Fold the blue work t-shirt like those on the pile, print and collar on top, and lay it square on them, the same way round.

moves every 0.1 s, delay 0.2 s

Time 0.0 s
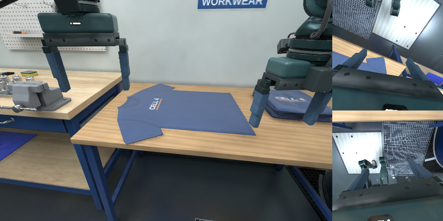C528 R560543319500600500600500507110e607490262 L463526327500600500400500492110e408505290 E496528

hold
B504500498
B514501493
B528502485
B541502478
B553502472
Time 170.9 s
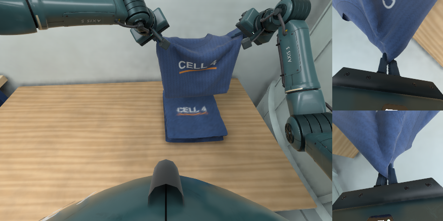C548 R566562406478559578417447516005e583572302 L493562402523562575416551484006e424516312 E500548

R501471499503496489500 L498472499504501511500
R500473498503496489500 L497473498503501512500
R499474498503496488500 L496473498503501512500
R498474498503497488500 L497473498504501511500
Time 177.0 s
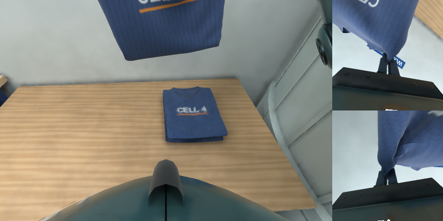C548 R530498391494552585406526478005e574524313 L460498365509554584409538485006e396489279 E500548

R489513500499496493500 L498512482496497491500
R489513500499496493500 L499512482494497491500
R490513499499496493500 L499512482492497491500
R490514499499496493500 L500513482492496491500
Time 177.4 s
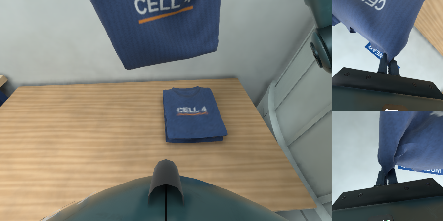C548 R525503391495554584410534473005e573525313 L459503358513557581415548480006e391492276 E500548

R489515500498495493500 L500514481492496491500
R489515500498495493500 L500515481492496491500
R489515499499496493500 L499515482492497491500
R488516499499496493500 L500515482492497491500e491505492
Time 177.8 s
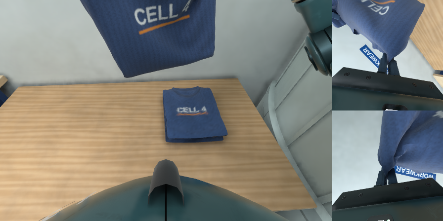C548 R520509390494556582416542466005e571527314 L459509350517564575424557469006e387495273 E500548

R488516499499495493500 L500515481492496491500
R489517499498495493500 L501515481492496491500
R489518499498495493500 L501517481492496491500
R488518500499496493500 L501517482492497491500
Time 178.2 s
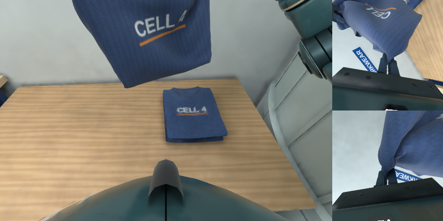C548 R516514390495558582422549460005e570528314 L459515344521568570431561461006e384496271 E500548

R488518499499496493500 L501517482492497491500
R488518499499496493500e492508502 L502517481491497491500
R489519499498495493500 L502517481491496491500
R489518499499496494500 L502516482492496491500
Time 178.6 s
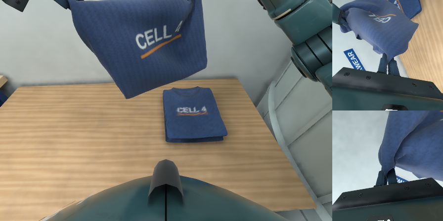C548 R511521389495560580430555455005e568530314 L459521337527572564441564451006e381500269 E500548

R493512500499497496500 L501511488495498494500
R498505501500499498500
hold
R502501501 L501500498
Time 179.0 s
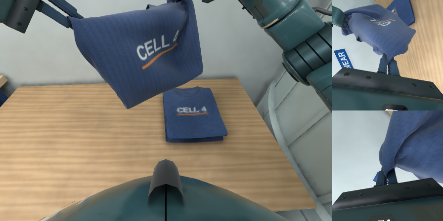C548 R507527389495562578436558450005e566533315 L460527331531575559449565444006e378504267 E500548

hold
hold
hold
hold
hold
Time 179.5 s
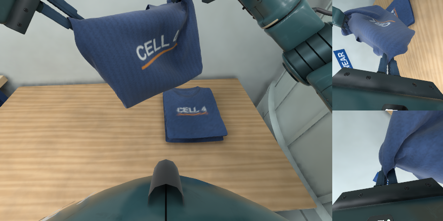C548 R507527388495562578436559450005e566533315 L460527331531575559449565444006e377504267 E500548

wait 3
B500502500
B499506501
B498511502
B497516502
B497520503
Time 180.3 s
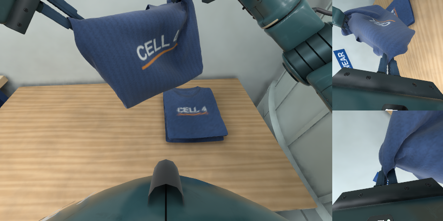C548 R507527388495562578436558450005e565533315 L460527331531575558449565444006e376504267 E500548

B496524503
B495528504
B495531504
R500500501 B495534505
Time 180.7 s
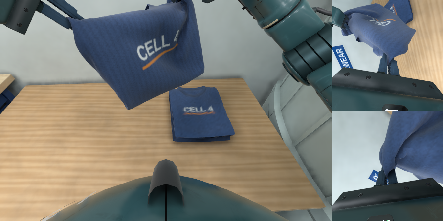C548 R507527388495562578436558450005e566533315 L460527331531575559449565444006e377504267 E500548

B494536505
B494538505
B493539505
B493539505
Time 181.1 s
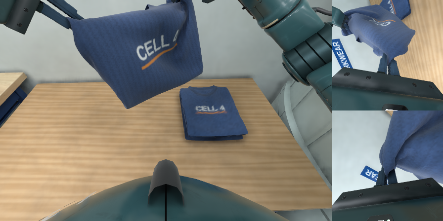C548 R507527388495562578436558450005e564533315 L460527331531575558449565444006e375504267 E500548

B493539505
B494538505
B494537505
B494535505
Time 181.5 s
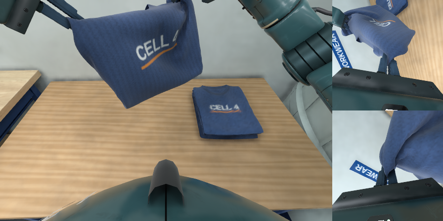C548 R507527388495562579436559450005e564533315 L460527331531575559449565444006e375504267 E500548

B495533505
B495530504
B496526504
B496522503
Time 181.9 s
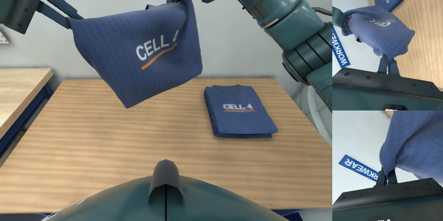C548 R507527388495562579436559450005e565533315 L460527331531575559449565444006e376504267 E500548

B497518503
B498514502
B499509501
hold
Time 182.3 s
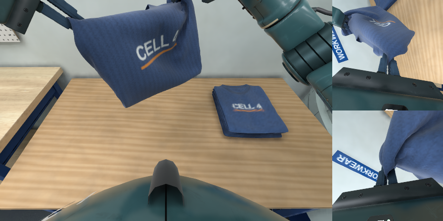C548 R507527388495562579436559450005e566533315 L460527331531575559449565444006e378504267 E500548

hold
hold
hold
hold
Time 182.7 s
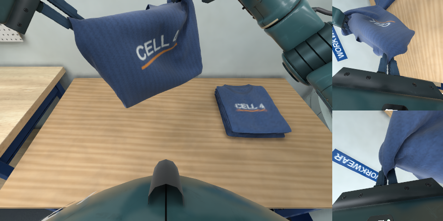C548 R507527388495562578436559450005e566533315 L460527331531575559449565444006e377504267 E500548

hold
hold
R500500500500500500500 L500500500500500500500
L500500500
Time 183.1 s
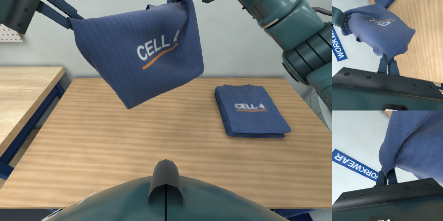C548 R507527388495562578436559450005e566533315 L460527331531575559449565444006e377504267 E500548

hold
hold
hold
R507496502501499498500 L511495495497499497500
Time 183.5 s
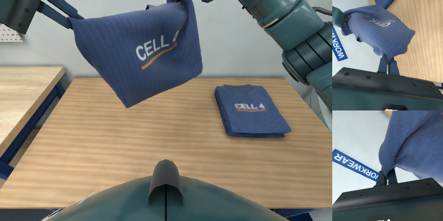C548 R507527388495562578436558450005e566533315 L460527332531575559449565444006e377504267 E500548

R514491503501498495500 L522491492494498495500
R518489504501497494500 L529488491493497494500
R517489504500497495500 L530488491493497494500
R516490504501497495500 L529489491493498493500
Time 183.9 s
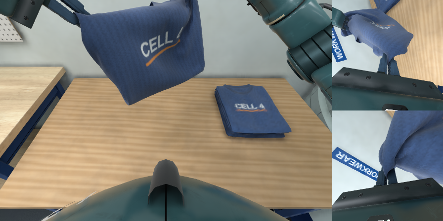C548 R511524389496562579441562449005e568531315 L467524330533576555454564439006e381500271 E500548

R516489503501497494500 L528489491493498493500e516484508
R516490503501497494500 L528489491493498493500e516485507
R516490503501498495500 L528489491493498493500e516486507
R515491503501497495500 L528490491493498493500
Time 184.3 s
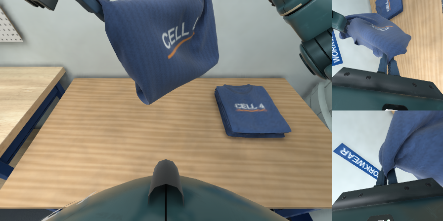C548 R517519390497562579448566446005e572528314 L478519327538578550462562432006e389493274 E500548

R514491503501497494500 L528490491493497493500
R514492503501497494500 L528490492493497493500
R514492503501497495500 L528490492492498493500
R514491503501497495500 L528490492492498493500
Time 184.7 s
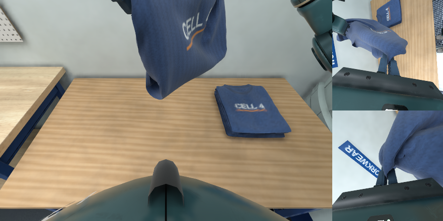C548 R523515390498561579455570445005e575525313 L489516324543578544470559425006e396488278 E500548

R514492502501497495500 L527491492493498493500
R513493502501497494500 L527491491493498493500
R513493502501497494500 L528491491493498493500e517491505
R512493502501497495500 L528492492492498494500e519491505
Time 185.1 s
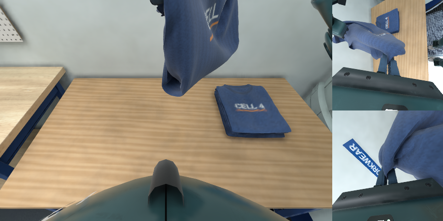C548 R528512390499561579462573444005e577524312 L499512322548578539477555419006e401486281 E500548

R512493502501497495500 L527493493492497495500e519493506
R512493502501496495500 L527493492492497495500e519494507
R512494501500496495500 L526493492492498495500e519494506
R511494501500496495500 L526492492491498494500
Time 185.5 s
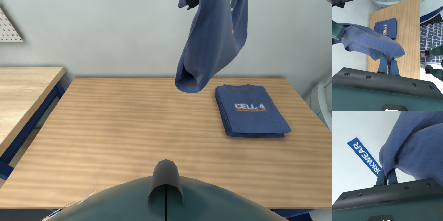C548 R533508390500560580471576442005e580521310 L511509319553578533485547413006e411481284 E500548

R511494501501497495500 L527492493491497494500
R510494501501497495500 L527493493491497495500
R510494500501496495500 L527493492492498495500
R510494500501496495500 L527493492492498495500
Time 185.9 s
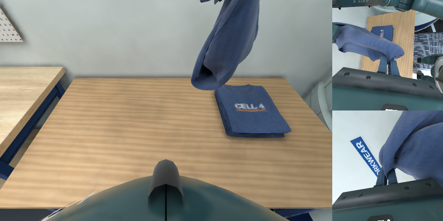C548 R537506390500561580479578441005e582520309 L522506318556578527492538408006e419479286 E500548

R510495500501496495500 L526494493491498495500
R509495500500496495500 L526494493491497495500
R509495500500496495500 L526494493491497494500
R509495499501496495500 L526494493492498494500
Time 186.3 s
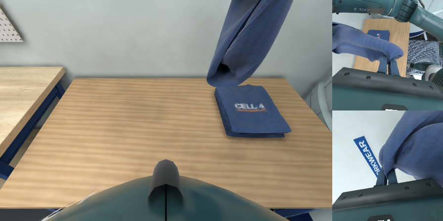C548 R541503389500561580488579440005e585518308 L532503316560577521498528404006e428479288 E500548

R508496499501496495500 L526494493492498495500e520499503
R508496499501496495500 L527495493491498495500e520499502
R507496499500496495500 L525495494492498495500
R504498500 L516497495494499496500
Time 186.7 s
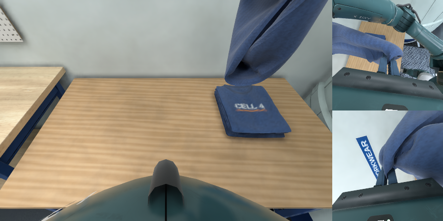C548 R545501388501561580496580440005e587517307 L542501314564575516503518402006e436478289 E500548

hold
R499501501501499500500
hold
hold
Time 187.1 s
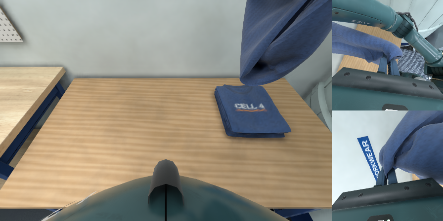C548 R546500388501561579500579439005e588517306 L546501314566574514505514401006e439478290 E500548

R499501502
hold
hold
hold
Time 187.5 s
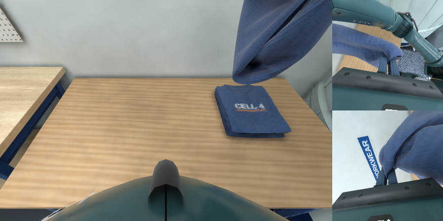C548 R547500388500561580500580439005e588517306 L546501314566574514505514401006e439478290 E500548

hold
hold
hold
hold
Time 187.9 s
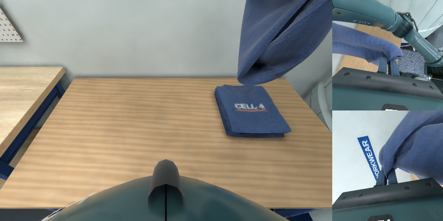C548 R547500388500561580500580439005e588517306 L546501314566574514505514401006e439478290 E500548

hold
hold
hold
hold
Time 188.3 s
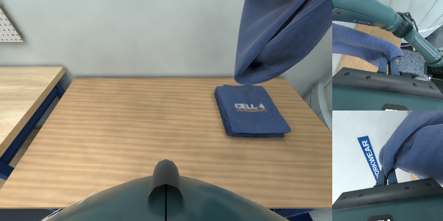C548 R546500388500561580500580439005e588517306 L546501314566574514505514401006e439478290 E500548

hold
hold
hold
hold
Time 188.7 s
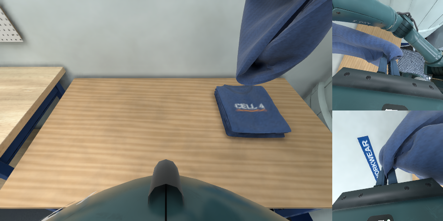C548 R546500388500561580500580439005e588517306 L546501314566574514505514401006e439478290 E500548

hold
hold
R499501502501500500509 L501500497499500500509
hold
